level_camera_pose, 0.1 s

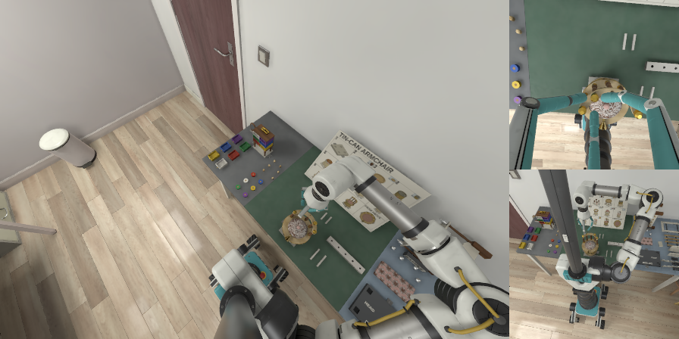R 204 745 191, 0 100 0, 28 0 -96, 26, tips 0 -20 199, 17 10 200, -16 10 200. Base. Camera 1773, 0 89 45, 100 0 0
R551686298500600500528500404026t500500500i500500500m500500500 B500500500

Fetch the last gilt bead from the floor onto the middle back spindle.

R551685298500600500528500404029t500498500i502501500m497501500
